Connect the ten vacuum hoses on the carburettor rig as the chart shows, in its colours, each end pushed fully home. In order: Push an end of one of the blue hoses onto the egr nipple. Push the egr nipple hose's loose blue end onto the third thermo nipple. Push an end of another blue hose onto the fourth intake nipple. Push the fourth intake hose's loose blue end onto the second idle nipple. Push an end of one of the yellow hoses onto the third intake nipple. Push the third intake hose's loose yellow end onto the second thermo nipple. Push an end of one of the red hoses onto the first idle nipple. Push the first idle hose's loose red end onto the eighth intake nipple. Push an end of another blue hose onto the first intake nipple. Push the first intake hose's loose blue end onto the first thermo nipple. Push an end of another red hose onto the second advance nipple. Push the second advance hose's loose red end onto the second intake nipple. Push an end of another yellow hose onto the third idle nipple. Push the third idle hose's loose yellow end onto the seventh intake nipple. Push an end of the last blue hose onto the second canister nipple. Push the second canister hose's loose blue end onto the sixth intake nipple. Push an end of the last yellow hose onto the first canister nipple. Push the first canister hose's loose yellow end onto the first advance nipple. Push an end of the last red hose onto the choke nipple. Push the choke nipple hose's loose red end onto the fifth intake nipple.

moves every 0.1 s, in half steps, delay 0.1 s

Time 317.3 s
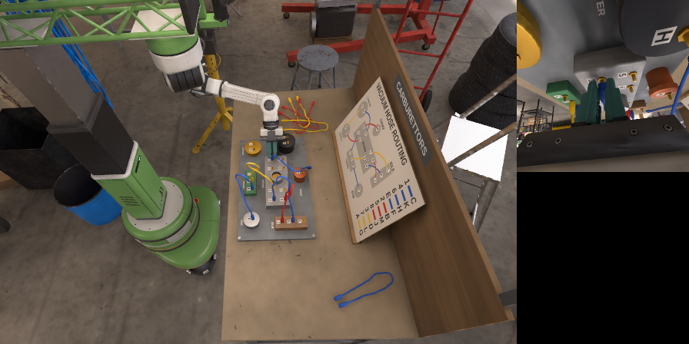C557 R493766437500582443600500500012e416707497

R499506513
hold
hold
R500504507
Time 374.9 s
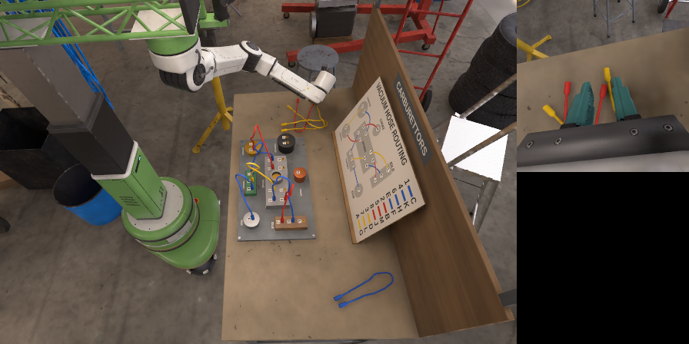C557 R552763532499579562600501500030e472684502

R502526515
hold
hold
hold
hold
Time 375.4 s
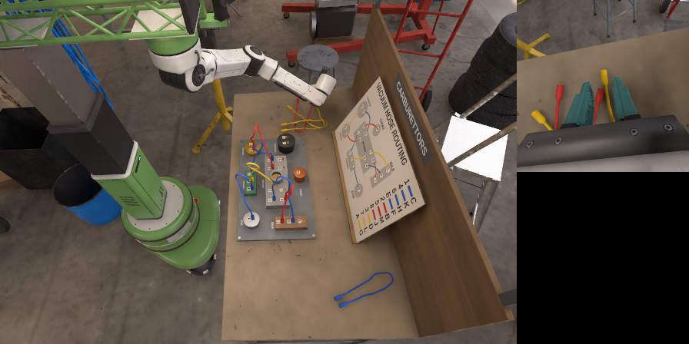C557 R553768535499579562600500501030e475687499

R501520517503500499496
R500540533506498499500
R499548535
R499544528503500499500
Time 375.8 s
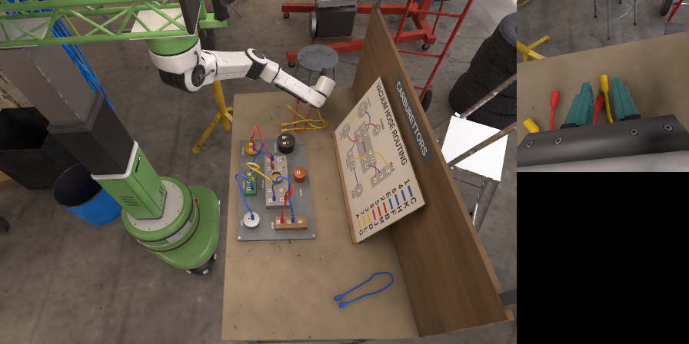C557 R553773539499577563600500502026e477689496

R500538519503500499500
R499530509
R500514504
hold
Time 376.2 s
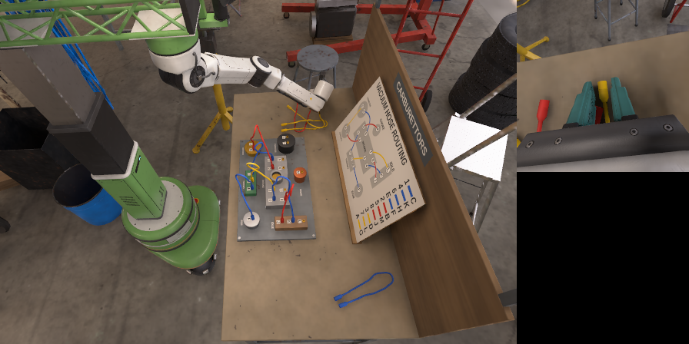C557 R553780543499576564600500502026e481693489

R500502500500500500474
hold
hold
hold
hold
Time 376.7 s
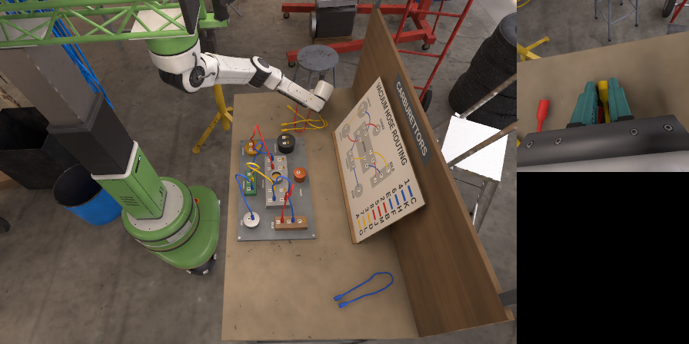C557 R553780543499576565600500502016e481693489

hold
R500498500
R499476494496500500500
R497452489491500499500e475466548
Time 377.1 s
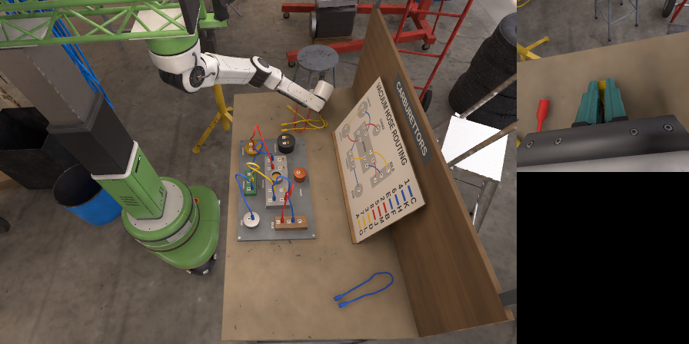C557 R553780543499576564600500502012e481693489

R496438488488500500500
R497436486486500500500
R495428485486500500500
R496422483484500499500
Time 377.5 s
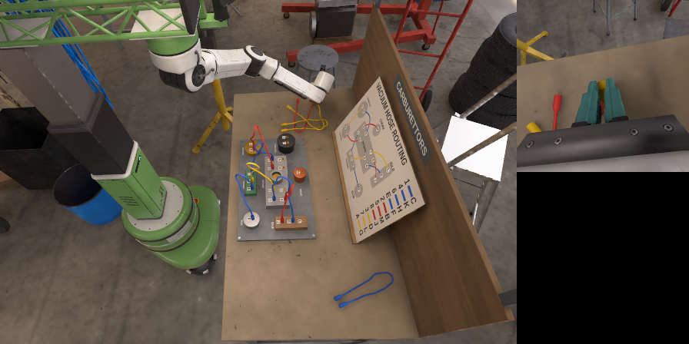C557 R552769540499581558600500501012e475686499

R496420481481500500500
R496418481478500501500
R494418480477500502500
R493418477476500501500
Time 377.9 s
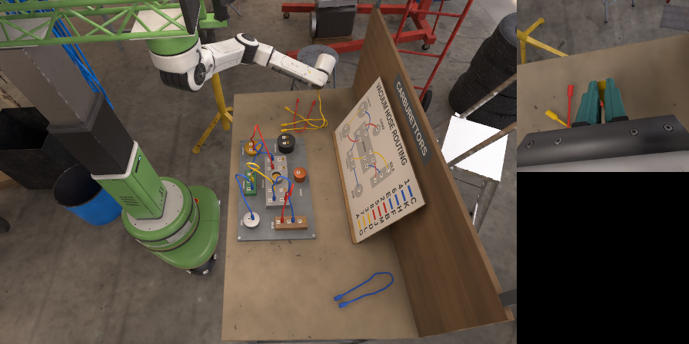C557 R552753536500588547600499501012e469677508

R494418475473502502500
R494418475470502503500
R495418474467502500500
R494418472466502502500
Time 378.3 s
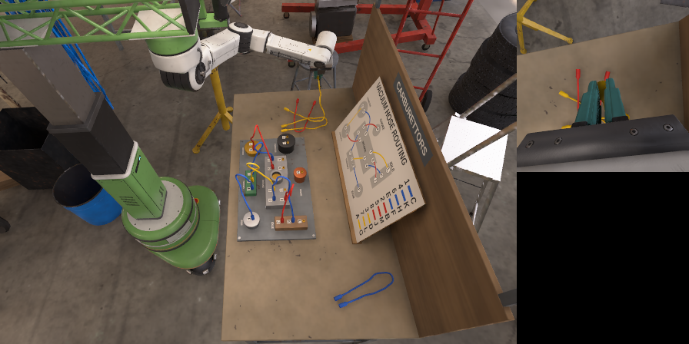C557 R550736531499595530600501500012e466669513

R494418472466502502500
R494418472464502501500
R492422471463504503500
R491426469465504504500
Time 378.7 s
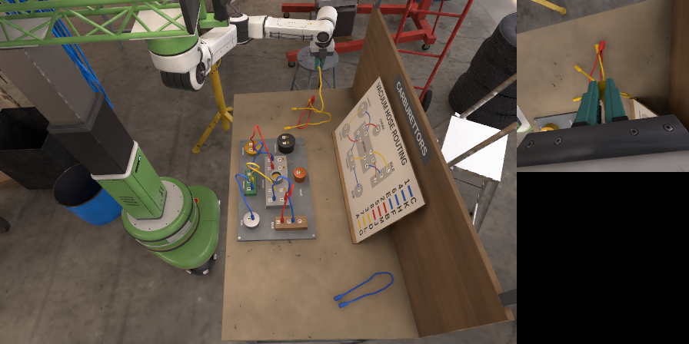C557 R549719525499600506600501498012e464661516

R490434463465506504500
R488440462465508504500
R489446460465510504500
R489452458466510505500
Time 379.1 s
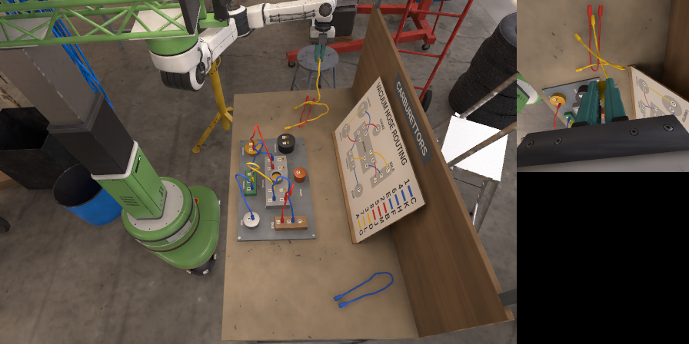C557 R547703517495597477600503492012e465654516

R488460459468510506500
R489470465471510505500
R490476470476508504500
R490482475481508504500
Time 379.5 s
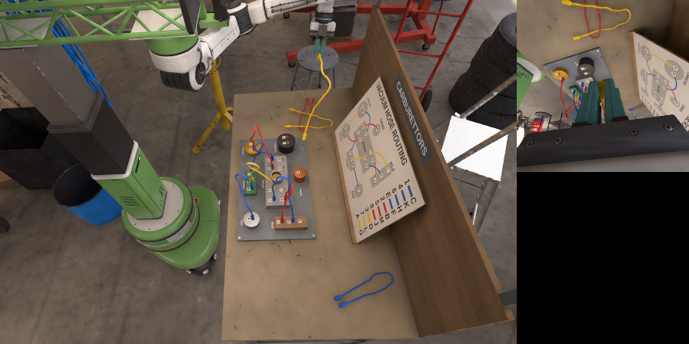C557 R544696510490591459599504485012e467653516

R493484481485506502500
R497490486490504501500
R498494492494502501500
hold
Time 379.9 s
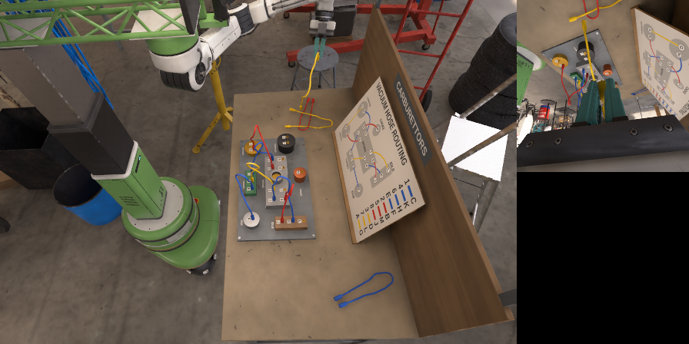C557 R543693506487585449598503480012e468653515

hold
hold
hold
hold
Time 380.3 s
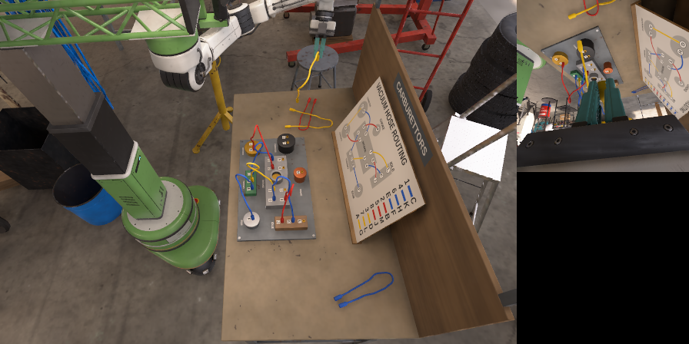C557 R543692505486585449598504480012e468653515

hold
hold
hold
hold
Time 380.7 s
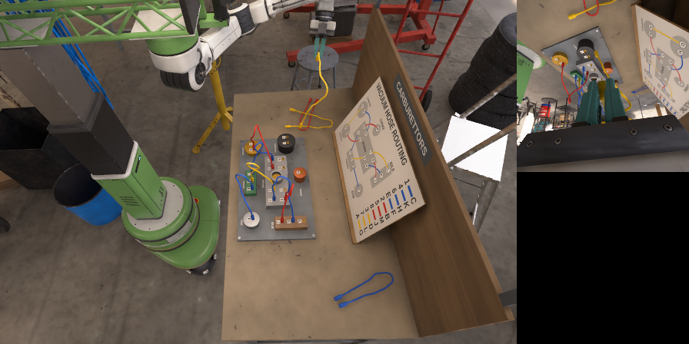C557 R543692505486585449598504480012e468653515

hold
hold
hold
hold
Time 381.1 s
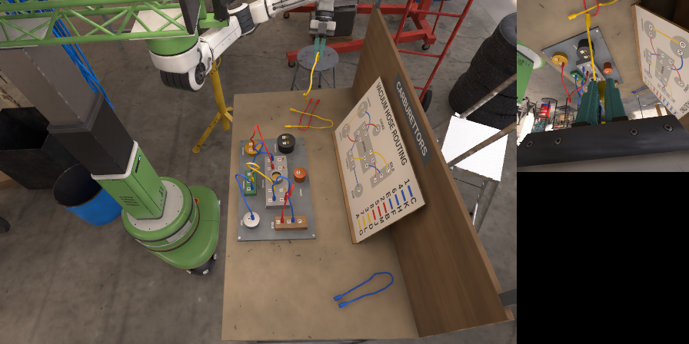C557 R543692505486585449598504480012e468653515

hold
hold
hold
hold
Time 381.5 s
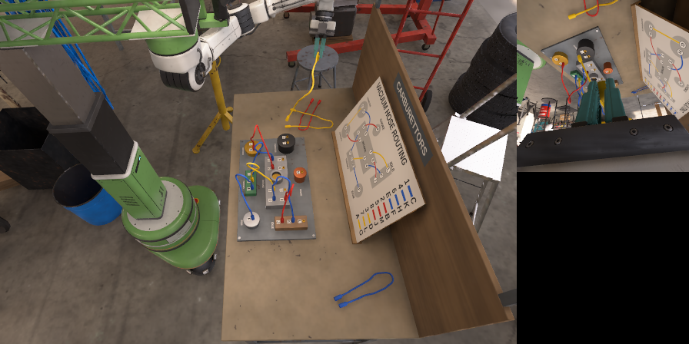C557 R543692505486585449598504480012e468653515

hold
hold
hold
hold
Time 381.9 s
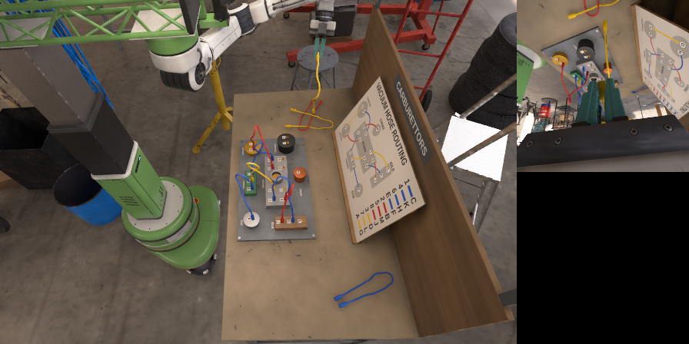C557 R543692505486585449598504480012e468653515

hold
hold
hold
hold
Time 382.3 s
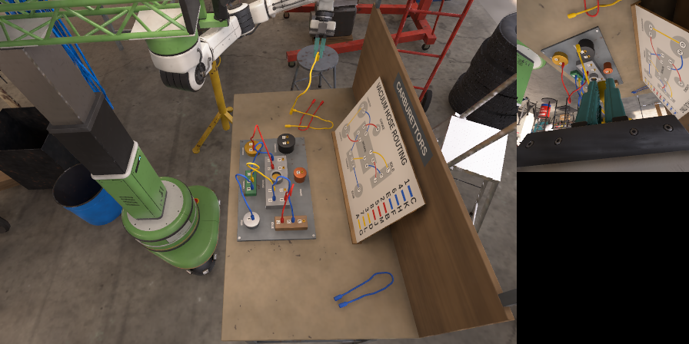C557 R543692505486585449598504480012e468653515

hold
hold
hold
hold
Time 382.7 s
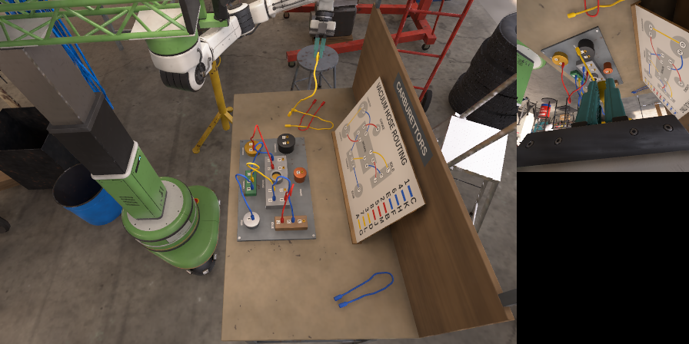C557 R543692505486585449598504480012e468653515

hold
hold
hold
hold
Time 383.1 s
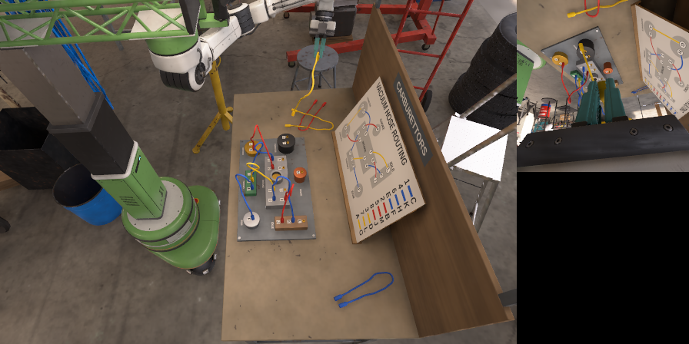C557 R543692505486585449598504480012e468653515

hold
hold
hold
hold
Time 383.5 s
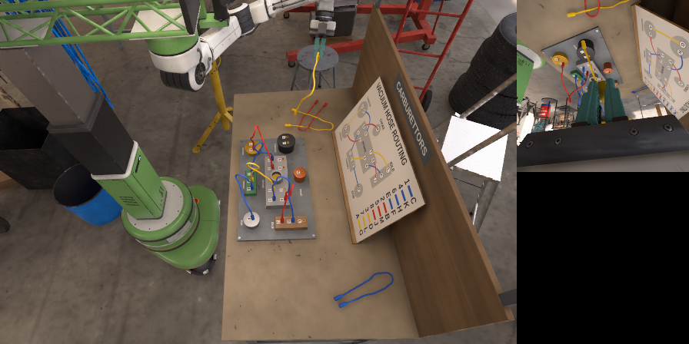C557 R543692505486585449598504480012e468653515

hold
hold
hold
hold
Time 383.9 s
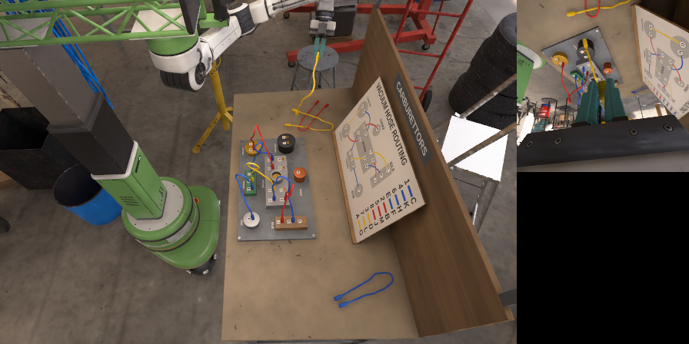C557 R543692505486585449598504480012e468653515

hold
hold
hold
hold
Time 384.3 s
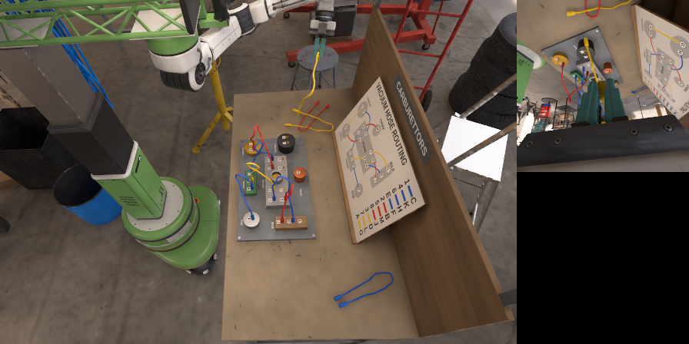C557 R543692505486585449598504480012e468653515

hold
hold
hold
hold
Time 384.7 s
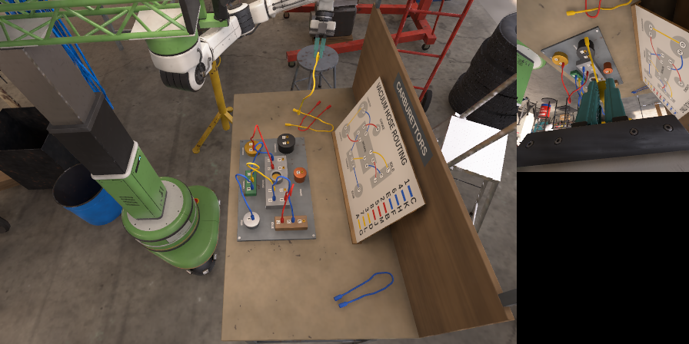C557 R543692505486585449598504480012e468653515

hold
hold
hold
hold
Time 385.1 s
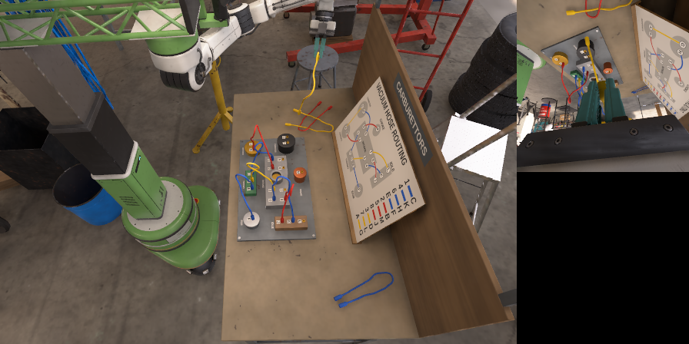C557 R543692505486585449598504480012e468653515

hold
hold
hold
hold
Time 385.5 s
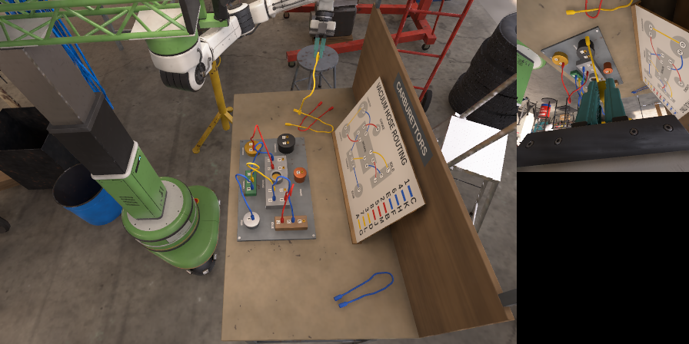C557 R543692505486585449598504480012e468653515

hold
hold
hold
hold
